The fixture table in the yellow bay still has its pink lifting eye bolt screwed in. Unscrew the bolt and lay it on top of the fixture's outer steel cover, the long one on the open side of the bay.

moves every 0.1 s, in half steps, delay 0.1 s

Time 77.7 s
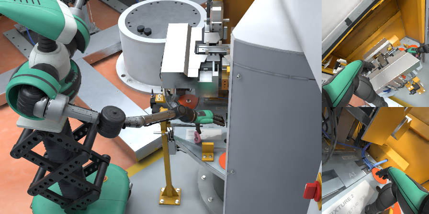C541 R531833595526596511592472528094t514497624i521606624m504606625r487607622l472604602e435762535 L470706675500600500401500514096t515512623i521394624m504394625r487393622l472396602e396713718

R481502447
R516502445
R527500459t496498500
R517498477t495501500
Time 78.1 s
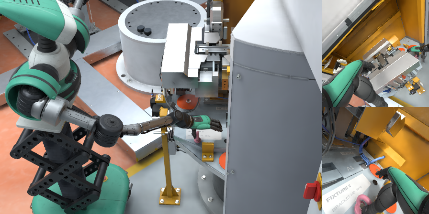C541 R530833586526596511592472527096t520491623i521606624m504606625r487607622l472604602e433762524 L470706675500600500401500514096t515512623i521394624m504394625r487393622l472396602e396713718

Rt495503500
R499500496
hold
hold
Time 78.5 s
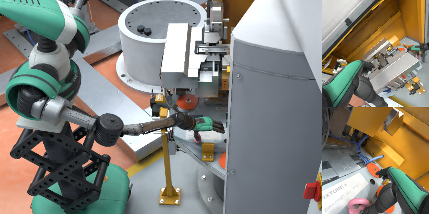C541 R531833584526596511592472527096t515492622i521606624m504606625r487607622l472604602e433761524 L470706675500600500401500514096t515512623i521394624m504394625r487393622l472396602e396713718

hold
hold
Rt500501501
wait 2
Rt501501500
hold
Rt501501500
hold
Rt501501501
hold
Rt502501500
hold
Rt502501500
hold
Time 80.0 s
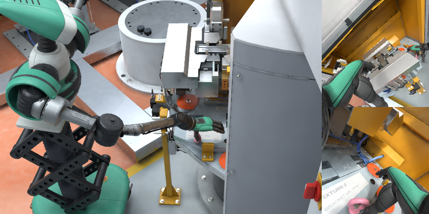C541 R531833584526596511592472527096t516492623i521606624m504606625r487607622l472604602e433761524 L470706675500600500401500514096t515512623i521394624m504394625r487393622l472396602e396713718

hold
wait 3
R524500513t500501500
R543500527
R531496544
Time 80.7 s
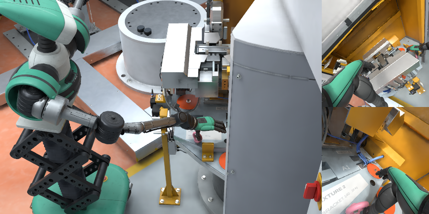C541 R534833586526596511592472527096t516490623i521606624m504606625r487607622l472604602e434761527 L470706674500600500401500514096t515512623i521394624m504394625r487393622l472396602e396713718

R504496552
R471498544
R449500520
R449500483t504498500
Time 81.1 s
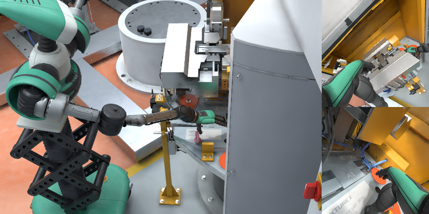C541 R533833595526596511592472528096t515495623i521606624m504606625r487607622l472604602e435761536 L470706675500600500401500514096t515512623i521394624m504394625r487393622l472396602e396713718

R465502455
R495502446
R527500450t497498500
R548500476t495499500
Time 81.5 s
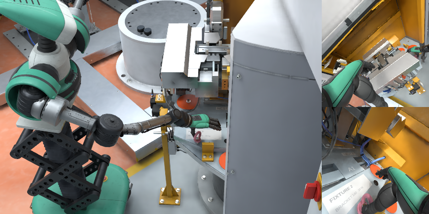C541 R528833587526596511592472527096t521493623i521606624m504606625r487607622l472604602e433762524 L470706675500600500401500514096t515512623i521394624m504394625r487393622l472396602e396713718

R553498506
R533494537t496504500
R505496554
R472500546
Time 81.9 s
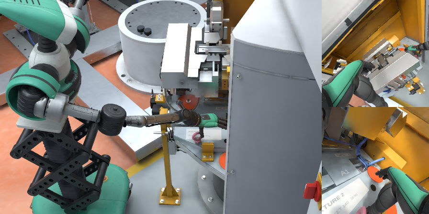C541 R537832590526596511592472527096t513492623i521606624m504606625r487607622l472604602e436759535 L470706675500600500401500514096t515512623i521394624m504394625r487393622l472396602e396713718

R450502524e490518455
R449504491t504497500
R462502468
R482502459
